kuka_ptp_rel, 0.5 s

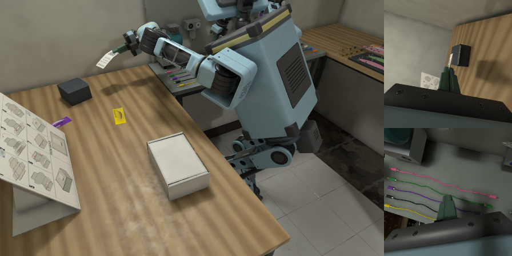R joints 148 63 -100 137 90 -85 74, 422 -246 964, 33 1 -94, 0 -100 -1, 0. L joints 136 8 -118 66 47 -106 22, 706 233 1009, 45 85 -28, -14 -24 -96, 0. Torso joints 338. Base. Camera -345 1033 1550, 45 -63 -63, -81 -58 -1

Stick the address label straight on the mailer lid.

R: PTP_REL {A1 0.16, A2 -0.21, A3 0.11, A4 0.24, A5 0.12, A6 -0.15, A7 0.42}
L: PTP_REL {A1 0.15, A2 0.29, A3 0.09, A4 0.54, A5 0.00, A6 -0.18, A7 0.20}
L: GRIP(0.0)
SET_base({forward -12.5, left 9.2, turn_left 2.31})
